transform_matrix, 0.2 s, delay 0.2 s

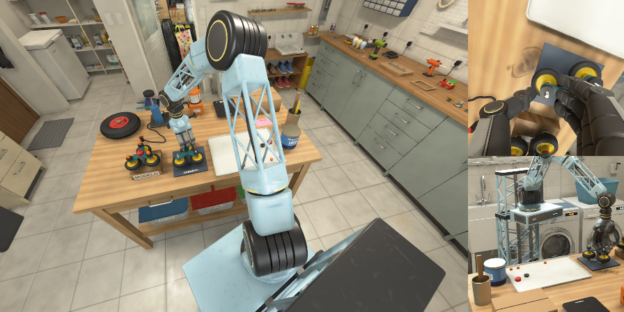R 754 -18 997, 0 -1 -100, -100 5 0, 36, tips 0 -30 176, 30 28 178, 0 29 178, -30 28 178. Camera 4 159 1710, 54 -37 -76, -56 -83 0
matrix: -0.049 -0.999 0.001 0.754 -0.999 0.049 -0.006 -0.018 0.006 -0.001 -1.000 0.997; gripper: 0.036; thumb: 0.000 -0.030 0.176; index: 0.030 0.028 0.178; middle: 0.000 0.029 0.178; ring: -0.030 0.028 0.178

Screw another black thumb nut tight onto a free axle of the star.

matrix: 0.001 -1.000 0.001 0.753 -1.000 -0.001 0.004 -0.018 -0.004 -0.001 -1.000 0.994; thumb: 0.000 -0.031 0.176
